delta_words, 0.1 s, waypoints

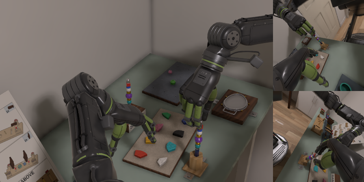R 146 617 740, 0 100 0, -67 0 -74, 20, tips 15 29 124, 24 64 125, 6 64 125, -10 40 66, -21 39 60. L -33 653 690, 2 100 -1, -90 1 -43, 96, tips 15 12 123, 21 -106 124, 4 -106 125, -13 -107 122, -28 -104 102. Base. Camera 789, -2 57 82, 100 3 0

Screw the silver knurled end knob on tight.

R near 1 ccw 38 close 1t500499500i500500500m500500500l500500500 L left 1 near 1 tipaway 0 B500500500
